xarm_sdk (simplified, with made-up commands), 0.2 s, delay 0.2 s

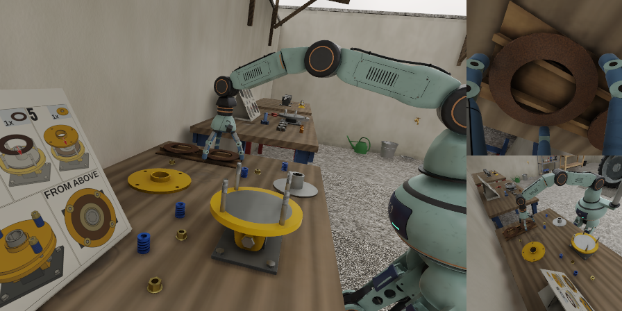R 639 -192 847, -1 0 -100, 100 -2 -1, 142, tips 0 -82 147, 71 41 147, -71 41 147. Base. Camera 379 809 1145, 20 -94 -28, -97 -24 11
arm.set_servo_cartesian([639.5, -192.4, 847.4, -179.6, -0.2, 88.8])
arm.set_gripper_position(850)
arm.move_thumb(0.0, -81.9, 146.7)
arm.move_index(70.8, 40.8, 146.7)
arm.move_middle(-70.9, 40.8, 146.7)
base.move(0.0, 0.0, 0.0)

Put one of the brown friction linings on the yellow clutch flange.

arm.set_servo_cartesian([639.5, -192.5, 847.6, -179.6, -0.2, 88.8])
arm.set_gripper_position(807)
arm.move_thumb(0.0, -76.2, 147.9)
arm.move_index(63.4, 36.6, 147.9)
arm.move_middle(-63.3, 36.4, 147.9)
base.move(-0.1, -0.1, 0.0)
